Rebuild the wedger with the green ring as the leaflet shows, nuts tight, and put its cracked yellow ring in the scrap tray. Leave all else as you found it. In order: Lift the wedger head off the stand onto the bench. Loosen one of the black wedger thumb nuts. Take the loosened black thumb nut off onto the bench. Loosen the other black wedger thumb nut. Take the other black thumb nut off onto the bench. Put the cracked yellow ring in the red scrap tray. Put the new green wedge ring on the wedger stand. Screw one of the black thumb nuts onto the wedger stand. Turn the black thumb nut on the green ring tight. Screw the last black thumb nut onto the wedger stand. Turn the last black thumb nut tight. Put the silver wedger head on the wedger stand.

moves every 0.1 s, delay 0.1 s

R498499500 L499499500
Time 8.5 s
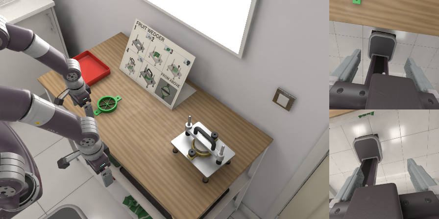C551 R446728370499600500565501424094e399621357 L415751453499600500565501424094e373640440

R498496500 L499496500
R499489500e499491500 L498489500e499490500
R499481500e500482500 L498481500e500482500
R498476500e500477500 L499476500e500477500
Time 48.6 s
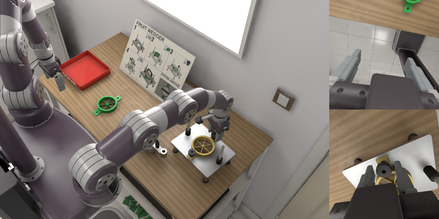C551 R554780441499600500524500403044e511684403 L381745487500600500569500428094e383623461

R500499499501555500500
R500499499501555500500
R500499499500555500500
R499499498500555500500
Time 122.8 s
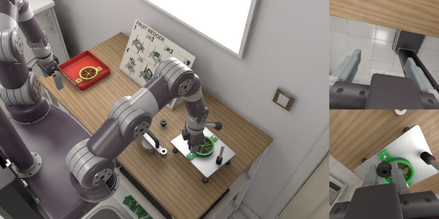C551 R527769419499600500477500597030e505649400 L379745489500600500569500428094e380623462

R500499499
hold
R500501499
R500512499
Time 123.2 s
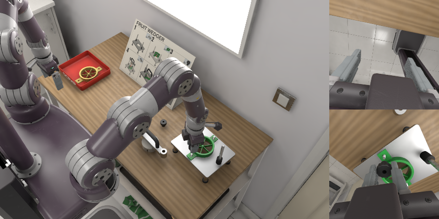C551 R527769419500600500477500597030e505649400 L378745489500600500570500428094e380623462

R501522500
R501518500
R500507499
hold
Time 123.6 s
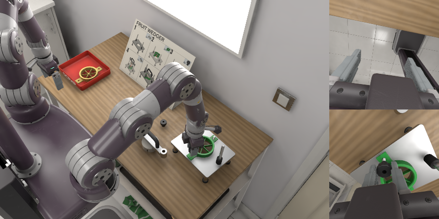C551 R528776420500600500477500597030e507654401 L379745489500600500569500428094e380623462

R499499498
hold
hold
R500503499
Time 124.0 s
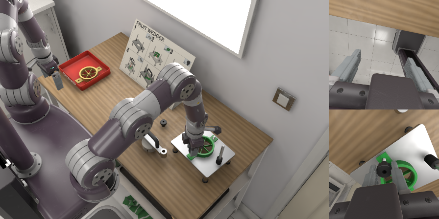C551 R528776419500600500477500597030e507654401 L378745489500600500570500428094e380623462

R500506499
R500508499
R500507499
R500504499
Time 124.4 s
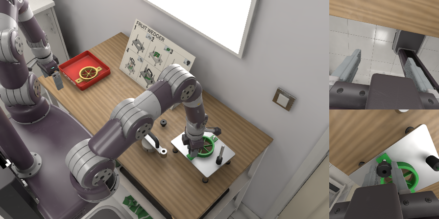C551 R528779419500600500477500597030e507657402 L378745489500600500569500428094e380623462

hold
hold
R501500500500522500500
R501500500500544500500
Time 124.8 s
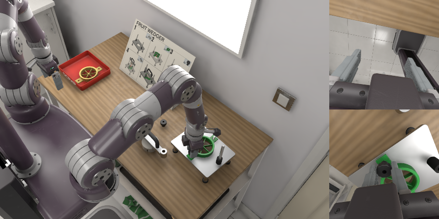C551 R528779419500600500479500598030e507658402 L378745489500600500570500428094e380623462

R501500500501555500500
R501500500501556500500
R501500500501555500500
R501500500501555500500
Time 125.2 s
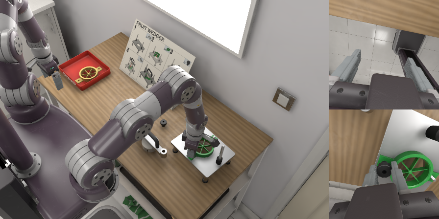C551 R528780419500600500554500584030e507658402 L378745489500600500569500428094e380623462

R501500500501556500500
R501500500501556500500
R501500500501556500500
R501500500501556500500
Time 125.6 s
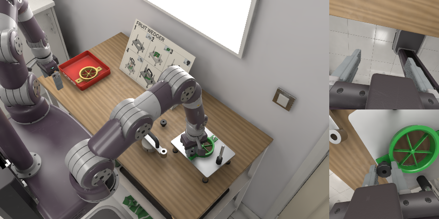C551 R528780419500600500598500521030e507658402 L378745489500600500569500428094e380623462

R501500500501556500500
R501500500501556500500
R501500500501556499500
R501500500501555499500
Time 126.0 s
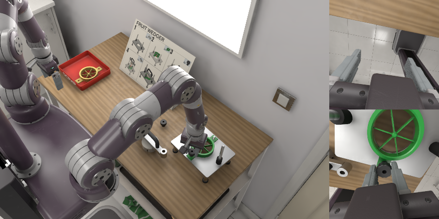C551 R527780419500600500577500436030e507658402 L378745489500600500569500428094e380623462

R501500500501556500500
R501500500501556500500
R501500500501556499500
R501500500501556500500
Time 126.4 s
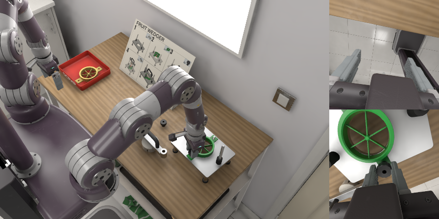C551 R527780419500600500508500400030e507658402 L378745489500600500569500428094e380623462

R501500500501556500500
R501500500501556499500
R501500500501555499500
R501500500501556500500
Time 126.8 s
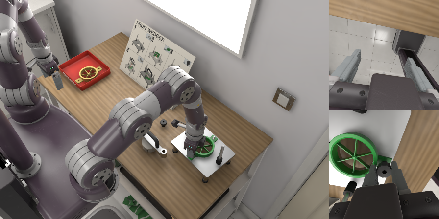C551 R527780419500600500441500419030e507658402 L378745489500600500569500428094e380623462

R501500500501555500500
R501499500501555500500
R501499500501555500500
R501499500500556500500
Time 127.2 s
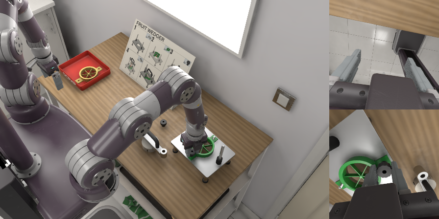C551 R528780419500600500401499485030e507658402 L378746489500600500569500428094e380623462

R501499500500556500500
R501499500500552500514
R501499500501533500500
R500500499500513500500
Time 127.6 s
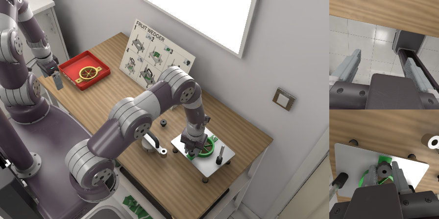C551 R528780420499600500418500557044e507658402 L378745489500600500569500428094e380623462

hold
R499499498
hold
hold
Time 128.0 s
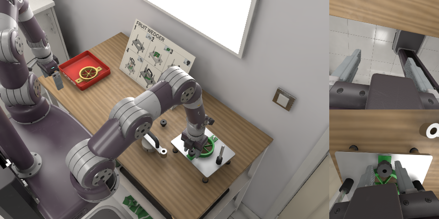C551 R528780419499600500421500561044e507658402 L378745489500600500570500428094e380623462

hold
R500499499500478500500
R500499499500456500500
R499499499500445500500
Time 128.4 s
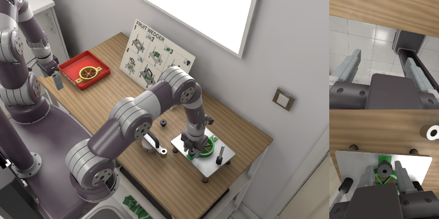C551 R528780420499600499410500544044e507658402 L378745489500600500569500428094e380623462

R499500499500444500500
R499500499501445500500
R500499499501445500500
R500499499500445500500
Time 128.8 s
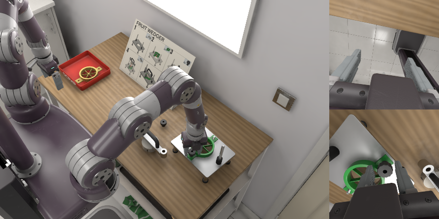C551 R528780420500600500406500465044e507658402 L378745489500600500569500428094e380623462

R500499499500446500500
R499499499500446500500
R500499499500445499500
R500499499500445499500
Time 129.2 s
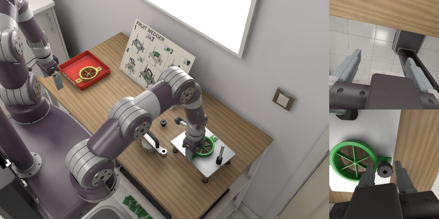C551 R528780420501600500468500405044e507658402 L378745489500600500569500428094e380623462

R499499499500445500500
R499499499500445500500
R500500499499446500500
R500500499499446500500
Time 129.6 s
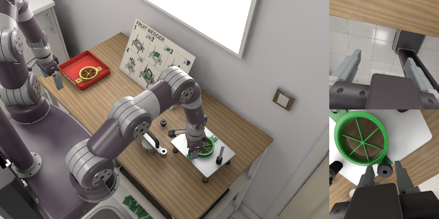C551 R528780420500600501545500411044e507658401 L378745489500600500569500428094e380623462

R499500499500445500500
R499499499500445500500
R500499498500445500500
R500499499500445500500
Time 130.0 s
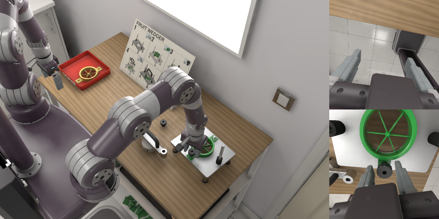C551 R528780420500600500592500461044e507658401 L378745489500600500569500428094e380623462

R500499499500445499500
R499499499500446499500
R499499499500446500500
R500499499500445500500
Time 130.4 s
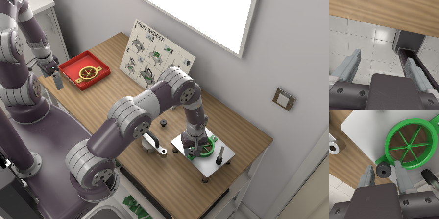C551 R528780420499600501588500547044e506658401 L378745489500600500569500428094e380623462

R500499499500445500500
R500499499500445499500
R500499499500448499500
R499499499500468500500
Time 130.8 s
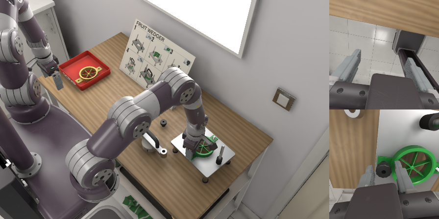C551 R528780420500600500537500593044e506658401 L378745489500600500569500428094e380623462

R499499499500488500500
hold
R500500498500500500460
R500500499500500500460
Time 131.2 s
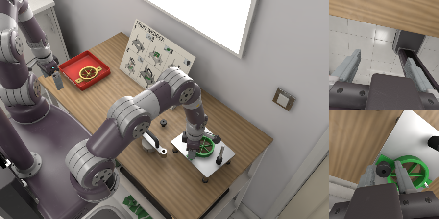C551 R528780420500600500518500598044e506658401 L378745489500600500569500428094e380623462

R500499499500500500461
R500499500
hold
hold
R500499500501523500500
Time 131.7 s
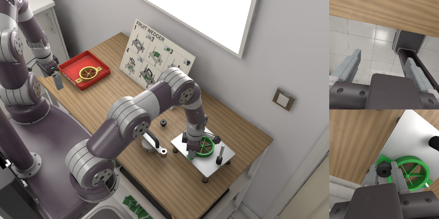C551 R528780419499600500518500598030e506659401 L378745489500600500569500428094e380623462

R500499500501545500500
R500499500500554500500
R500499500501555500500
R500499500501556500500
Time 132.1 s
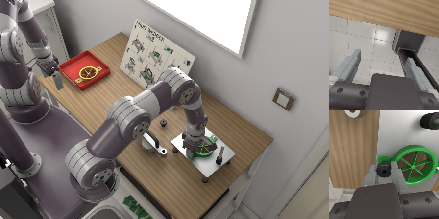C551 R528780419499600500570500571030e506659401 L378745489500600500569500428094e380623462

R500499500501556500500e503499502 Le500500499
R500499500501555500500
R500499500501555500500
R500499500501555500500
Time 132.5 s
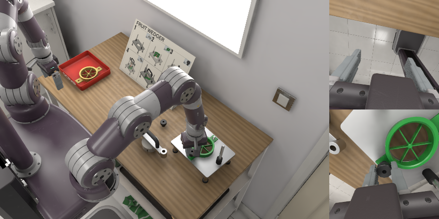C551 R527780419500600500599500489030e507658402 L378745489500600500570500428094e380623462

R501499500501555500500
R501499500501555500500
R501499500501554500500
R501499500501555500500
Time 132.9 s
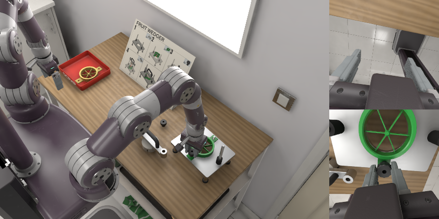C551 R527780419500600500569500428030e507658402 L378745489500600500570500428094e380623462

R501499500501555500500
R501499500501555500500
R501499500501555500500
R501499500501555500500
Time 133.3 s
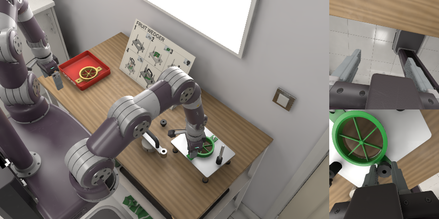C551 R527780419500600500496500400030e507658402 L378745489500600500569500428094e380623462

R501499500501555500500
R501499500501555500500
R501499500500554500500
R501499500500555500500
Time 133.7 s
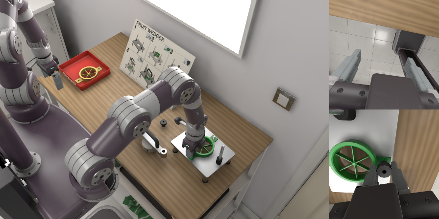C551 R527780419500600500426500433030e507659402 L378745489500600500569500428094e380623462

R501499499501555500500
R501499499501555499500
R501499499500555500500
R500499499500556500500
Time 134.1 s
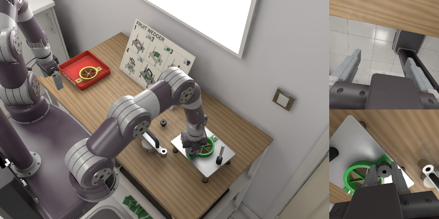C551 R528780419500600500400500506030e507659401 L378746489500600500570500428094e380623462

R500499500500552499514
R500499500500533500500
hold
R499500498500502500500
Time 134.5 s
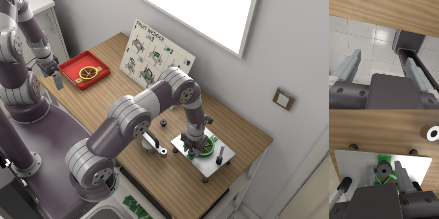C551 R528780420499600500421500561044e506659401 L379745489500600500569500428094e380623462

hold
hold
R500499499
hold
hold
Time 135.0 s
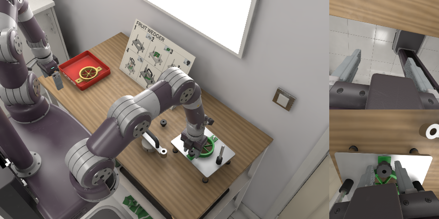C551 R528780420499600499421500561044e506659401 L378745489500600500570500428094e380623462

R500499499501478500500
R499499499500455500500
R499499498500445499500
R500499499500445500500
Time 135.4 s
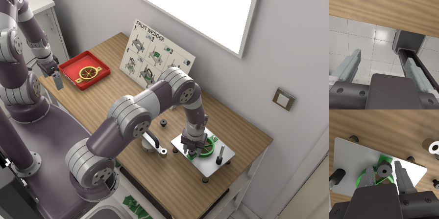C551 R528780419500600500400500505044e506659401 L378745489500600500569500428094e380623462

R500499499500445500500
R500499499500445500500
R500499499500445500500
R500499499500445500500
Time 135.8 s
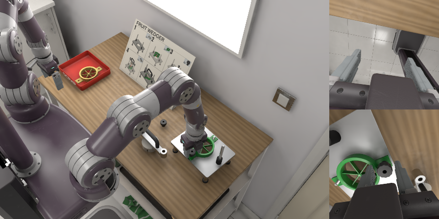C551 R528780420500600500427500432044e506659401 L378745489500600500569500428094e380623462

R500499499500445500500
R500499499500445500500
R500499499500445500500
R499500499500445500500
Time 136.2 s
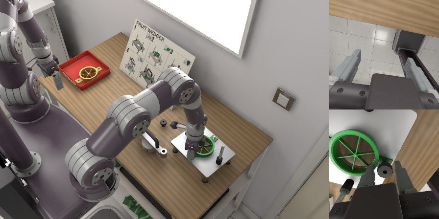C551 R528780420500600500488500401044e506659401 L378745489500600500570500428094e380623462

R499500499500446500500
R499499499500445500500
R500499499500446500500
R500499499500445500500
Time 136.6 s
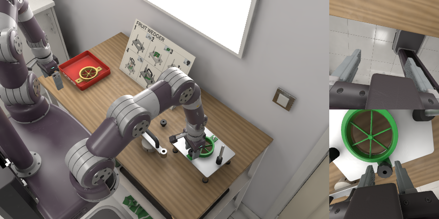C551 R528780420500600501570501429044e506659401 L378745489500600500569500428094e380623462

R500500499500445500500
R499499499500445499500
R499499498500445499500
R499499499500445500500
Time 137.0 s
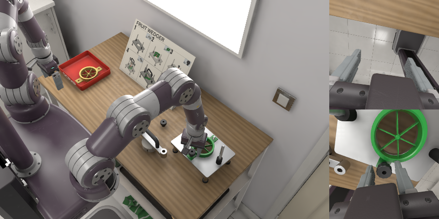C551 R528780420500600501600500490044e506659401 L378745489500600500569500428094e380623462

R500500499499445500500
R500500499500446499500
R500499499500445500500
R499499498500445500500
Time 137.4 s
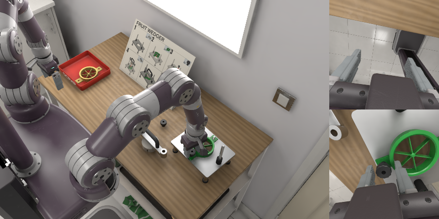C551 R528780420499600500577500564044e506659401 L378745489500600500569500428094e380623462

R500499499500445500500
R500499499500449499500
R500499499500467499500
hold
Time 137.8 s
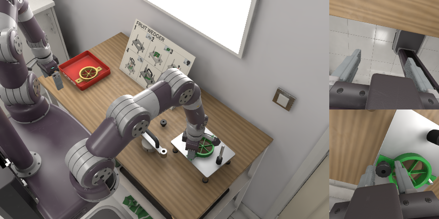C551 R528780420500600500520500598044e506659401 L378745489500600500569500428094e380623462

hold
R499499499500500500460
R499499499500500500460
R500499499500500500461
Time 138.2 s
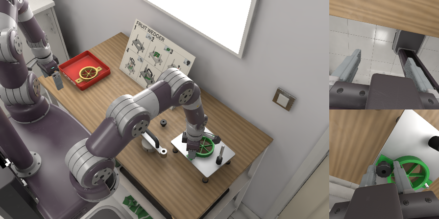C551 R527780419500600500518500598031e506659401 L378745489500600500569500428094e380623462

hold
hold
R500499500501501500500
hold
hold
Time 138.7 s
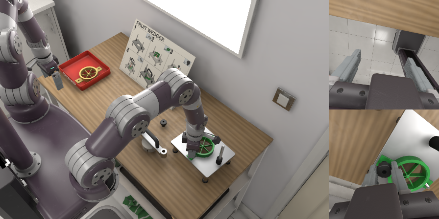C551 R528780419500600500518500598031e506659401 L378745489500600500569500428094e380623462

R500499500501522500500
R500499500501544500500
R500499500501554500500
R500499500501555500500
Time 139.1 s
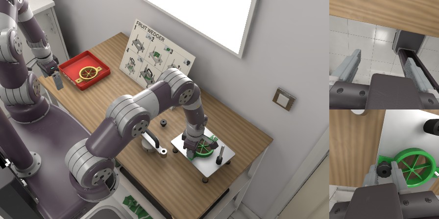C551 R527780419500600500570500571031e506659401 L378745489500600500569500428094e380623462

R500499500501556500500
R500499500501556500500
R501499500501556500500
R501499500501555500500
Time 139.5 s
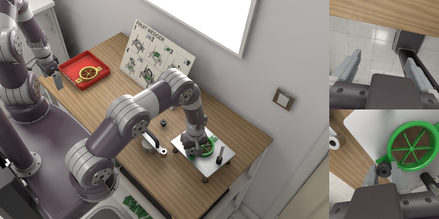C551 R527780419499600500600501499031e506659401 L378745489500600500570500428094e380623462

R501499500501555500500
R501499500501555500500
R501499500501556499500
R501499500501555499500
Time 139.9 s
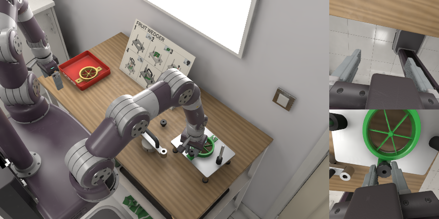C551 R527780419500600500576500435031e506659401 L378745489500600500570500428094e380623462

R501499500501555500500
R501499500501555500500
R501499500501555499500
R501499500500556499500
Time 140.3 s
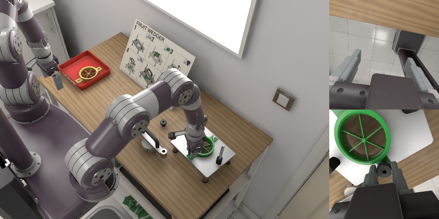C551 R527780419500600500507500400031e506659401 L378745489500600500569500428094e380623462

R501499500501556500500
R501499500501555500500
R501499500500555500500
R501499500500555499500
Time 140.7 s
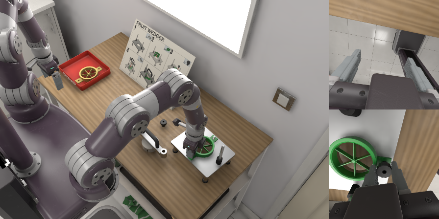C551 R527780419500600500433500426031e506659401 L378745489500600500569500428094e380623462

R501499500500555500500
R501499500501555500500
R501499500501556500500
R501499500500555500500
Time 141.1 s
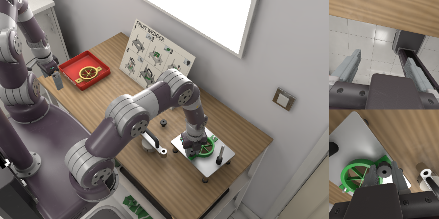C551 R527780419499600499400500506031e506660401 L378745489500600500569500428094e380623462

R500499500500556500500
R500499500501552500514
R500499500501533500500
hold
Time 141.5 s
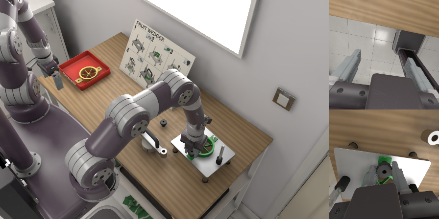C551 R528780420499600500420499561045e506659401 L379745489500600500569500428094e380623462

R499500498500502500500
hold
hold
R500499499
